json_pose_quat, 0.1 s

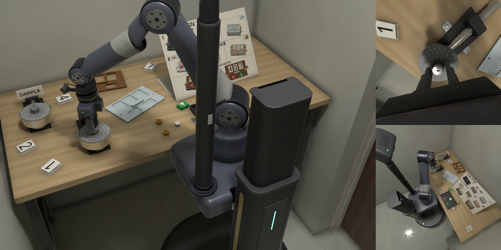R 323 390 93, 0 0 -100, 88 -48 0, 34. Base. Camera -781 544 994, 69 -33 -64, -43 -91 0
{"arm": {"position": [0.323, 0.390, 0.093], "rotation": [0.000, 0.860, 0.510, 0.001], "gripper": 0.034}, "base": [0.000, 0.000, 0.000]}

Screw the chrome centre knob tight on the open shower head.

{"arm": {"position": [0.322, 0.391, 0.094], "rotation": [0.000, 0.718, 0.696, 0.000]}}
